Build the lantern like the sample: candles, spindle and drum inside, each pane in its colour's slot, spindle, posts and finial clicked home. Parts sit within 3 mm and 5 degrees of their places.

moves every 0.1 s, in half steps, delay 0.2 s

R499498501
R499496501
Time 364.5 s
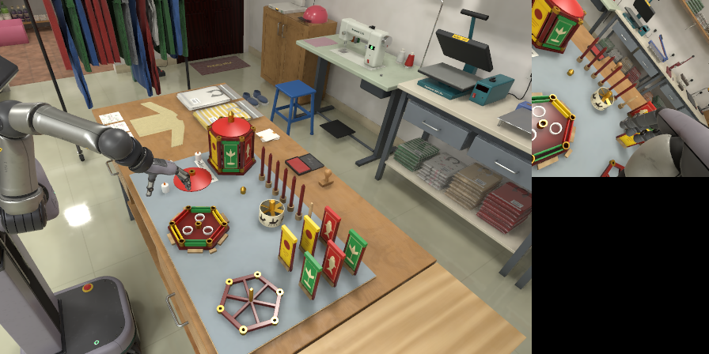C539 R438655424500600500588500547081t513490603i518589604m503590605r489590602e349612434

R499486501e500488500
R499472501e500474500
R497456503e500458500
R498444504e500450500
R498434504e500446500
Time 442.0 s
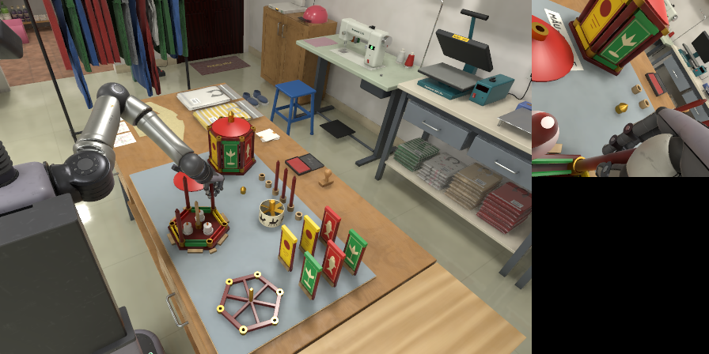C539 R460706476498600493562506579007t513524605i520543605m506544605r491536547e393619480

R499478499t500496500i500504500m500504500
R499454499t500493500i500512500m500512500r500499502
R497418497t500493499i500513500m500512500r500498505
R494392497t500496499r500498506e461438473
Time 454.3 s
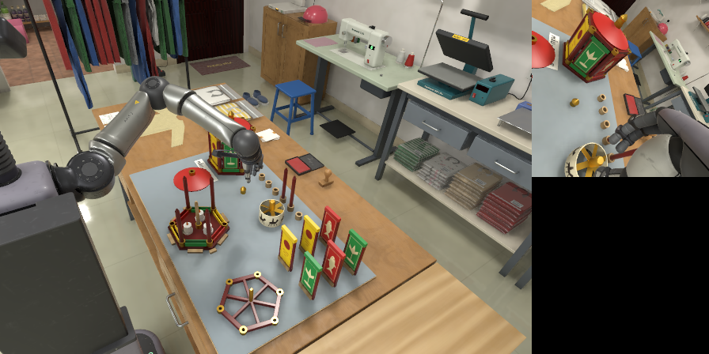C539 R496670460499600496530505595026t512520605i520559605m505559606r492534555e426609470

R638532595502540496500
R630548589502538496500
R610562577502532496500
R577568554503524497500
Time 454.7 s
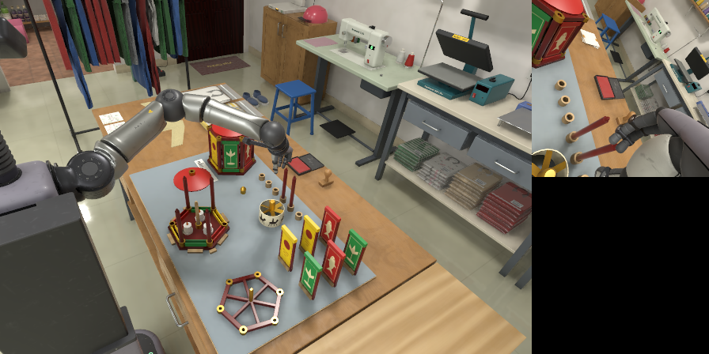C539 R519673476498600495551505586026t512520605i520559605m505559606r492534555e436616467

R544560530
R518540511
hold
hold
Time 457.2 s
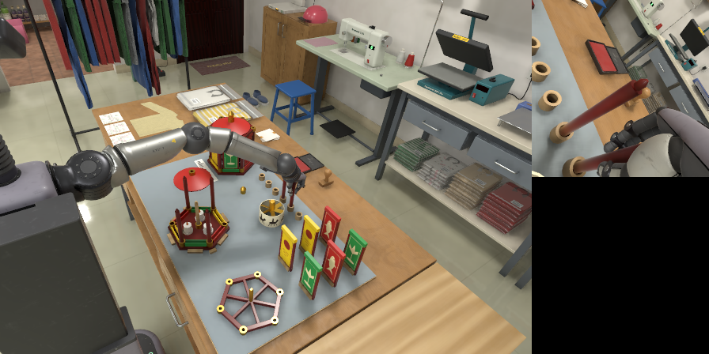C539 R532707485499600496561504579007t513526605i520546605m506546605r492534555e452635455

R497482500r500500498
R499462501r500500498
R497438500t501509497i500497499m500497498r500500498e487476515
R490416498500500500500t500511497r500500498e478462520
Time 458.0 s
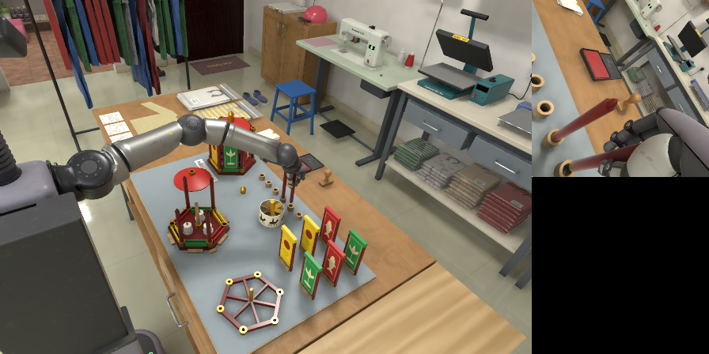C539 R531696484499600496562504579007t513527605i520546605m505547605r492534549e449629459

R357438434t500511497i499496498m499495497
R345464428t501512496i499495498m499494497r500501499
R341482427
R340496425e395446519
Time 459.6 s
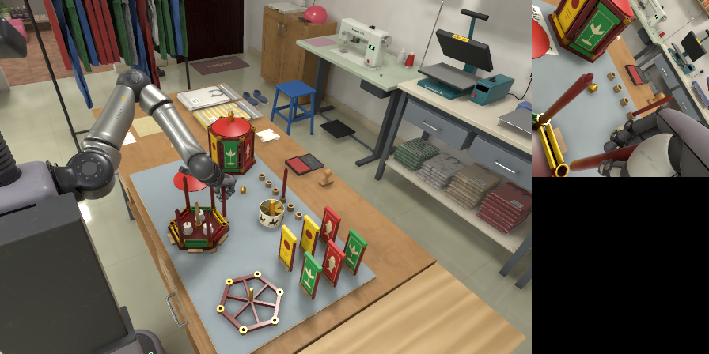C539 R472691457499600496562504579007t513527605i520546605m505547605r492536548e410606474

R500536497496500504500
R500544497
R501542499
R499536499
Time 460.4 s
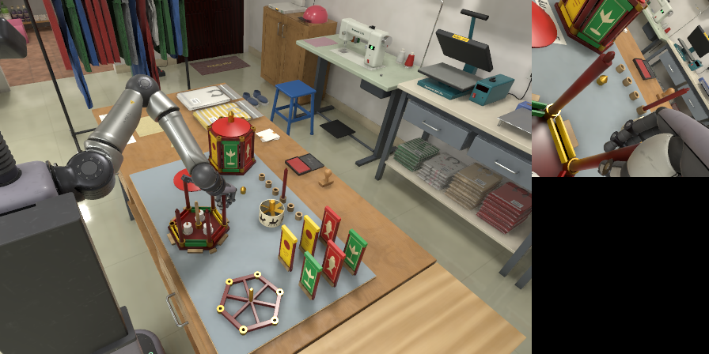C539 R472701457497600494562507578007t513527605i520546605m505547605r492536548e415610475

R499538499
R497532500
Rt501511497m500496499
Rt501513496i499497499r500500499
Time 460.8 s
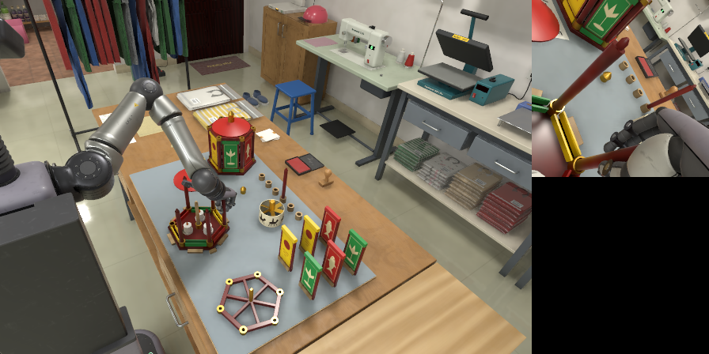C539 R472705456498600494562506578007t512527605i520545605m505546604r492536548e418612475

Rm500496499
R497524500
hold
R497520500t500507498i500498499m500498499
R497514500t500500501i500499500m500500499
R497506500t500498500i500502500m500502500
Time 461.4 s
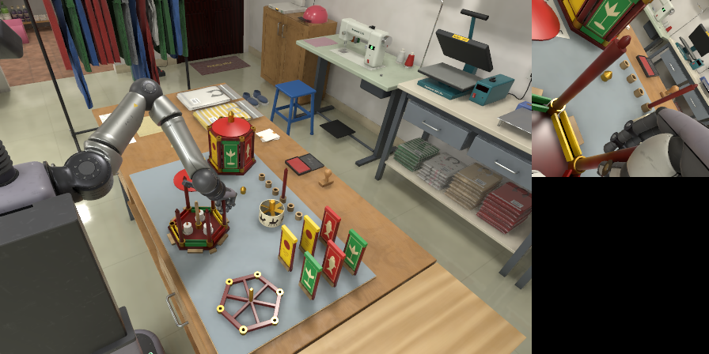C539 R472705457497600493562507578007t513526605i520545605m505546605r492536547e419612475

R499500499t500498500i500503500m500503500
R497488497t500497499i500505500m500504500
R497470497t500493499i500510500m500509500r500499502
R496442498t500492499i500511501m500510501r500498505
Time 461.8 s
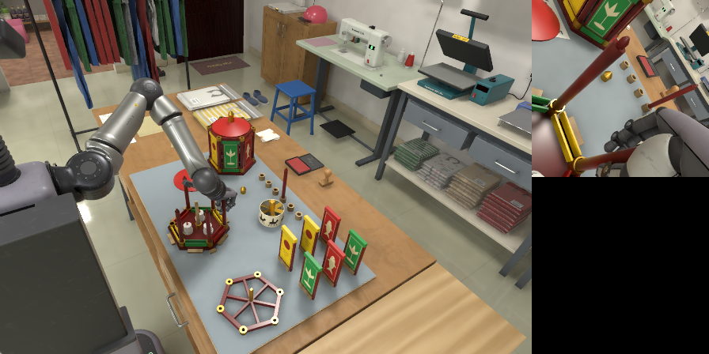C539 R472705457497600493562507578011t512523605i520547605m505548605r492536547e418612475

R496408498t500495500r500498506
R496390498t500501500r500499505
R497388500r500500504
R504394504
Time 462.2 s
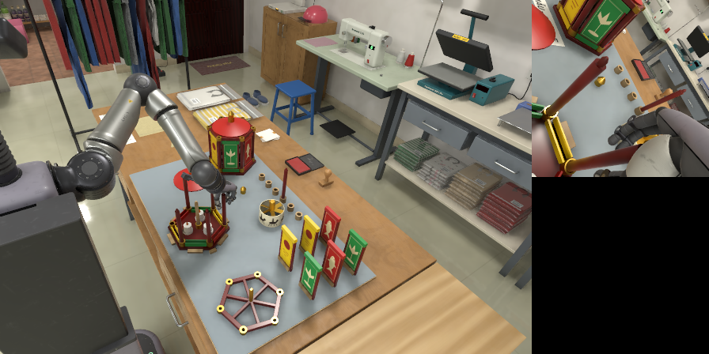C539 R472696457497600494562507578029t512517605i520558606m505558605r492534552e414609475

R518400513r500500502
R543410531
R575426554
R602446574501500499500
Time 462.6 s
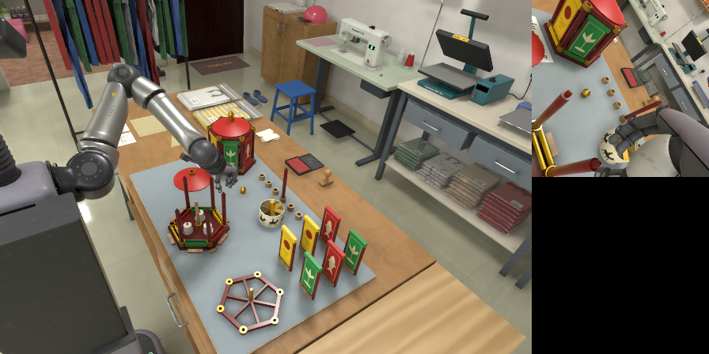C539 R474679458497600494562507578026t512520605i520558606m505558605r492534555e405603473

R621468589
R627486595
R630498598
R628510596503500497500
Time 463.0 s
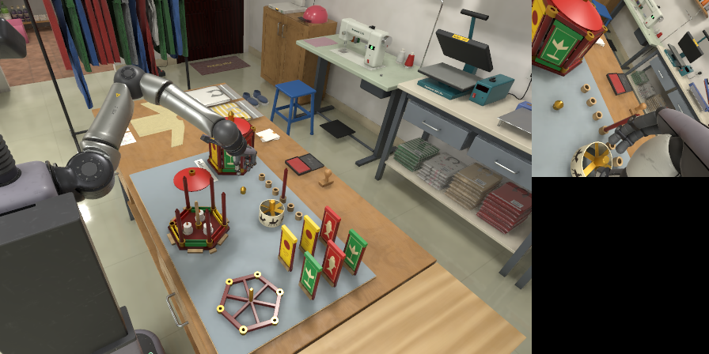C539 R490670469497600494562507578026t512520605i520558606m505558605r492534556e410603473

R628520596
R623536591
R610556583
R585568565503500497500
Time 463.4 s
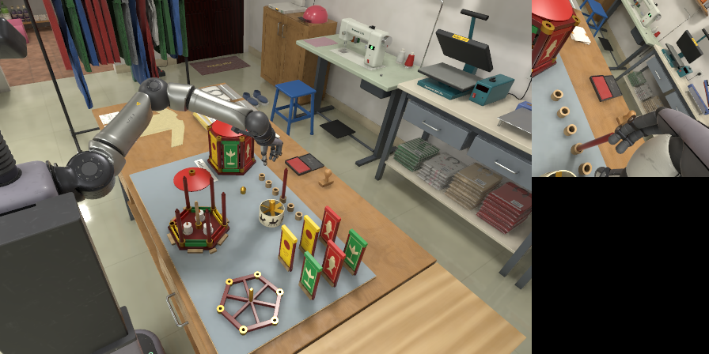C539 R511672485497600494562506579026t512520605i520558606m505558605r492534556e425610471

R555570542
R528554521
R510532507503502497500
R500514503
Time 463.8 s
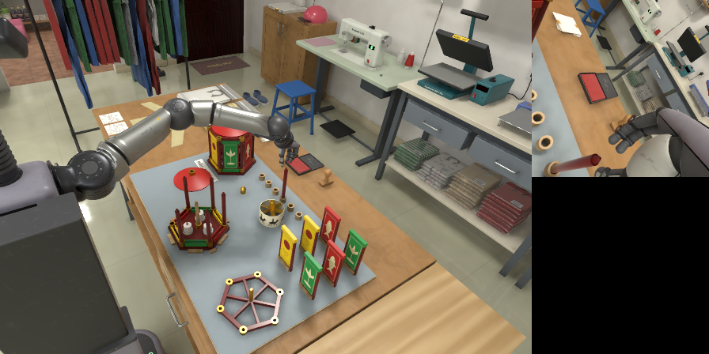C539 R524682495498600495562506579026t512520605i520558606m505558605r492534556e440622466

hold
hold
hold
R497516497
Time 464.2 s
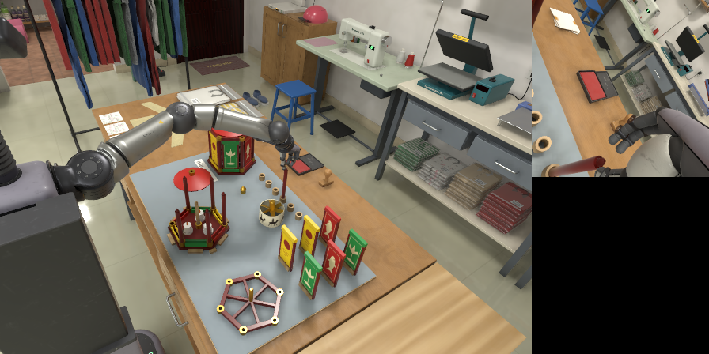C539 R525685496499600496562504578026t512520605i520558606m505558605r492534556e442625465

R497536497501500499500
R497564497
R497582500
R497588500
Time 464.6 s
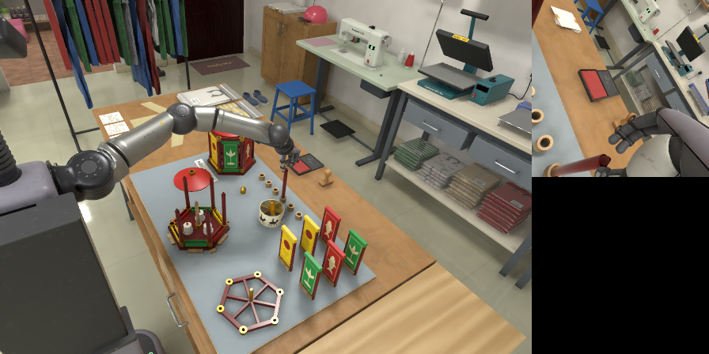C539 R525689496499600496562504578026t512520605i520558606m505558605r492534556e442625465

R499582499t500505500i500495500m500495500
R497566500t500506500i500494500
R497550500t500506500i500494500m500494500
R496530498t500505500i500493500m500494500
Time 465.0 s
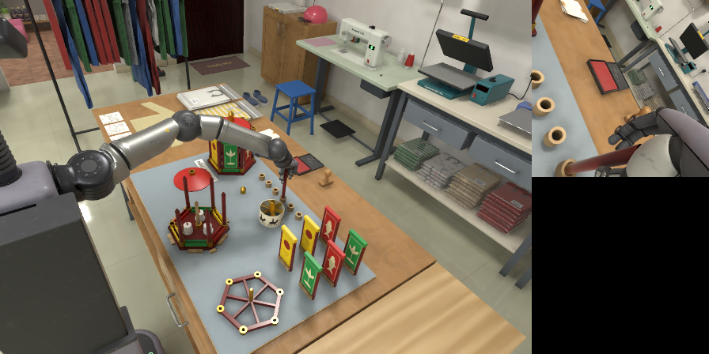C539 R525703496499600496562504578022t513522605i520556606m505556606r492534556e445630463

Rt500505500i500494500m500494500
Rt500501500i500493500m500494500
Rt500500499i500493499m500494499
Ri500494499m500494499
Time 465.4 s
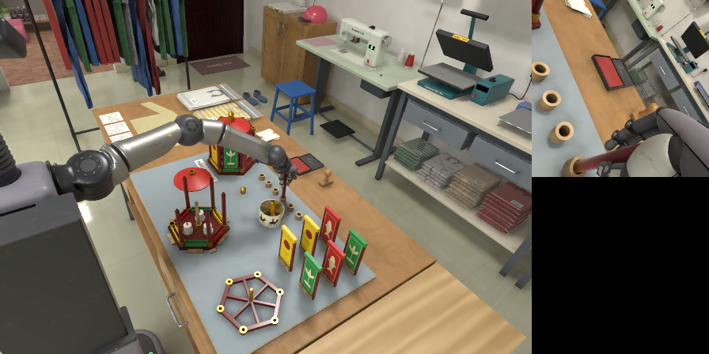C539 R525707496499600496562503578011t513526605i520549606m505549606r492534556e447632462

Rt500507499i499498499m500499499
Rt501512498i499498499m500498499r500500498
Rt501516496i499498499m500498498
Ri499496498m500497498r500500497
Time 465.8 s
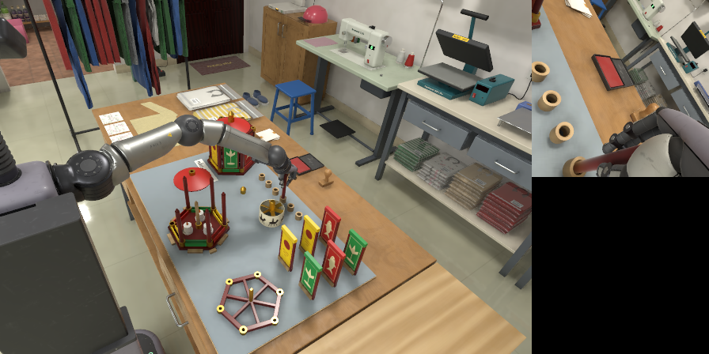C539 R525707496499600496562503578008t512525605i520544605m505546605r492534556e447633462

R500500500t501513496m499496498
R500492500r500500498
R500480500r500500498
R499458501
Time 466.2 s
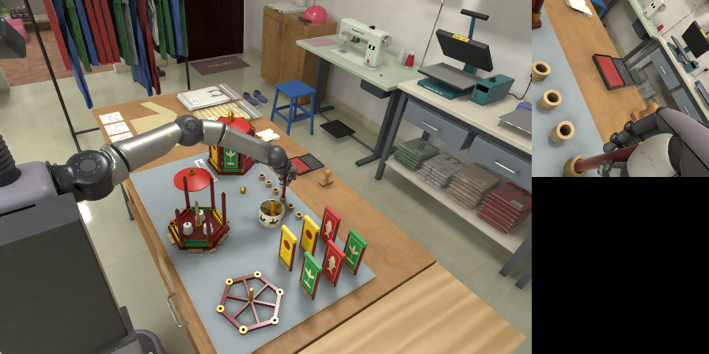C539 R525707495499600496562504578007t513527605i520545605m505546605r492534553e447633462

R497436500501498499500r500500498e485472511
R493410498501496499500e480460513
R486392494501492499500r500500498
R467374479500478500500t500511497i499496499m501497499r500501498
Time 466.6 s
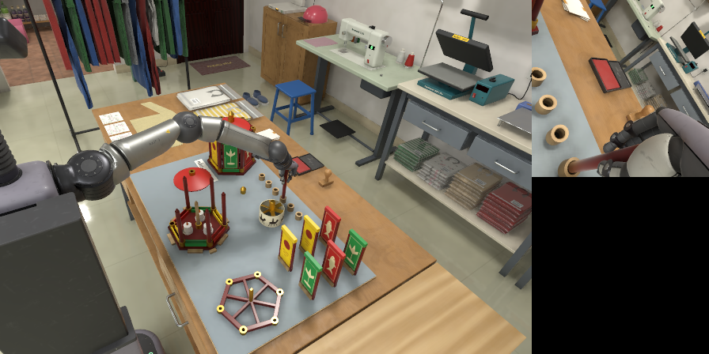C539 R525701495499600496562504578006t513527605i520545605m504546605r492534550e446631463

R445364461500462500500t500510497
R420372443500444500500t500511496m500496498r500501498
R402390433500432500500t500512496
R391418427500424500500r500501499
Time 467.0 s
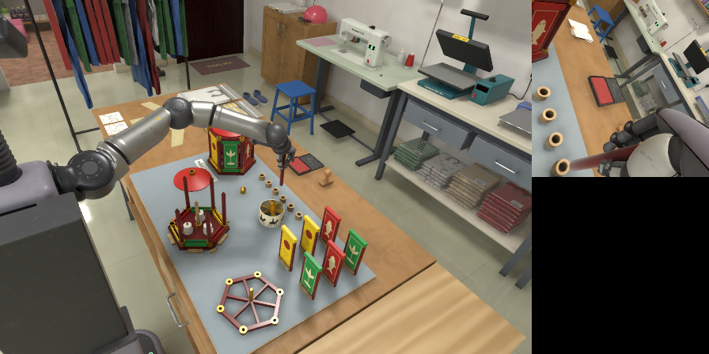C539 R520682492499600496551504586007t513527605i520545606m505547606r492535548e440621466

R385440427500418500500
R381460428501418501500e463452499
R379472432500416503500e466458499
R378480433500416503500
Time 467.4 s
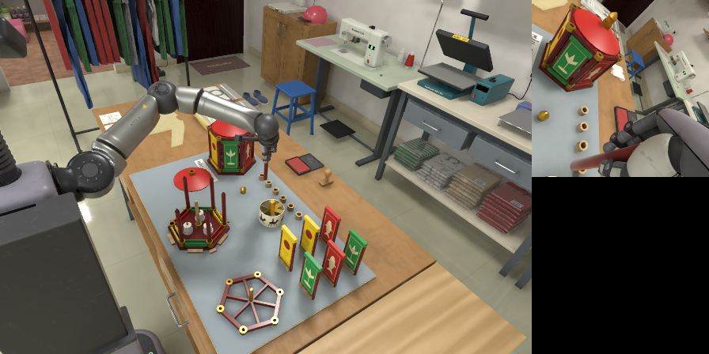C539 R503669481502600496512504599006t513527605i520545606m505547605r492536547e432611468

R376482438499416501500
R375484442499418501500e453462500
R373484446499418501500e447442484
R370484449499418501500e441432475
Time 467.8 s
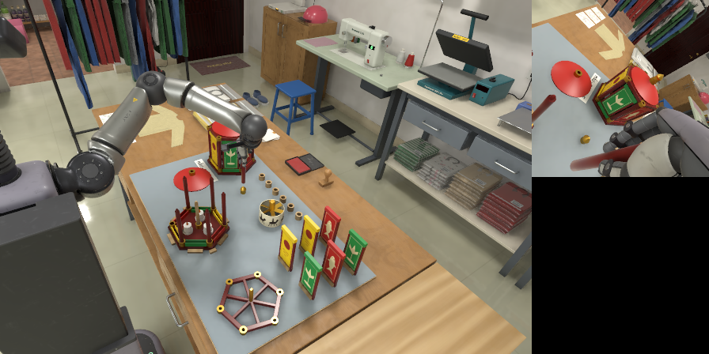C539 R485666471503600498468503595006t513527605i520545606m505547605r492536547e425604468

R369484453499416501500e433440478
R369488456499416501500e424454489
R366494461499416501500
R365506464499416501500
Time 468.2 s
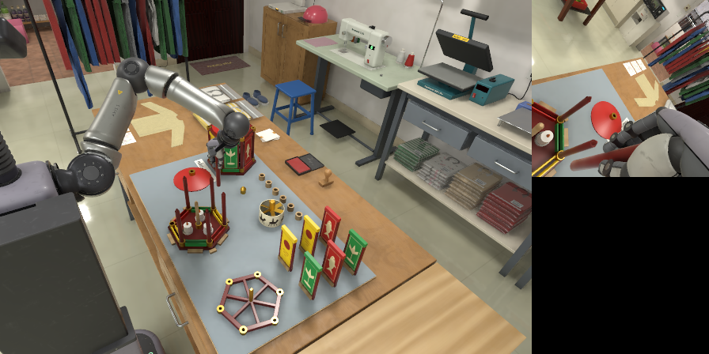C539 R465663463505600499430504571006t513527605i520545606m505547605r492536547e416595466

R365520467499416501500
R367548468499418501500
R374576473497422500500
R397610478497436500500
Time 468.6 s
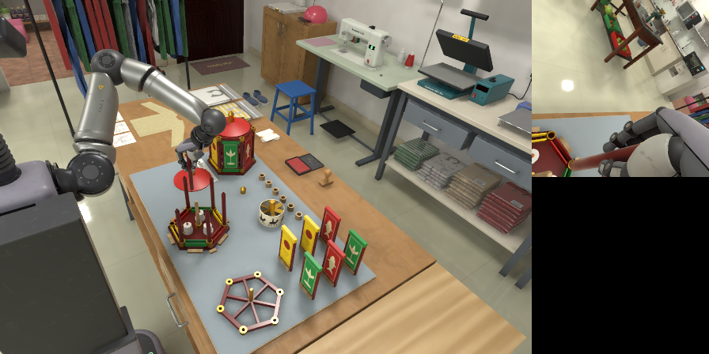C539 R444664458505600501406504533006t513527605i520545606m505547605r492536547e401590465

R424628483497454500500
R457620489499474501500
R478594494
R490556495
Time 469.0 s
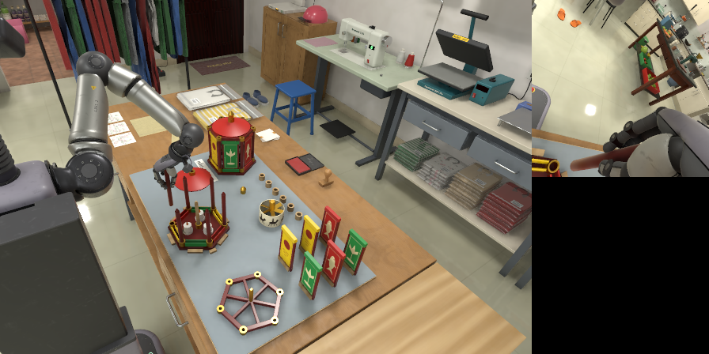C539 R428681455504600502400504500006t513527605i520545606m505547605r492536547e391592467

R494528497
hold
hold
hold
